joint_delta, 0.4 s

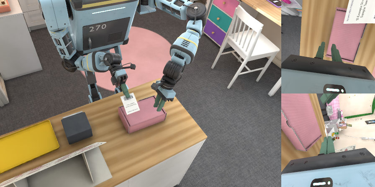R joints 20 -4 -40 121 -43 -65 -55, 474 -39 163, 93 0 -37, 37 0 93, 0. L joints 117 25 -117 84 102 -44 -38, 581 77 143, 19 -34 -92, -98 1 -20, 22. Torso joints 454. Base. Camera 1114 -348 1034, -55 33 -77, 44 90 7

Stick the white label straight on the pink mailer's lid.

R600468405382499403594499 L501500500502499500502500 B500500500
